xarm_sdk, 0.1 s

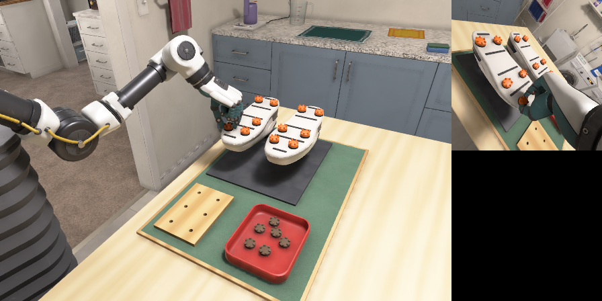R 586 -260 1013, 0 1 -100, 65 -76 0, 8, tips 15 31 124, 15 63 125, 7 44 63, -10 42 56, -22 41 51. Base. Camera 67 -824 1445, 55 62 -56, 73 -69 -4
arm.set_servo_cartesian([586.5, -259.6, 1013.4, -179.8, -0.2, 40.3])
arm.set_gripper_position(73)
arm.move_thumb(15.3, 30.5, 124.4)
arm.move_index(15.2, 63.3, 125.3)
arm.move_middle(6.5, 44.2, 62.7)
arm.move_ring(-10.0, 41.8, 56.5)
arm.move_little(-21.7, 41.5, 51.1)
base.move(0.0, 0.0, 0.0)

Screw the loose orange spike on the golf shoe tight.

arm.set_servo_cartesian([587.1, -259.0, 1014.0, -179.8, 0.1, 16.2])
arm.set_gripper_position(0)
arm.move_thumb(18.6, 52.0, 117.2)
arm.move_index(19.2, 42.6, 117.6)
arm.move_middle(6.5, 44.6, 62.4)
arm.move_ring(-10.0, 42.3, 56.0)
arm.move_little(-21.5, 41.9, 50.5)
base.move(0.0, -0.1, 0.0)
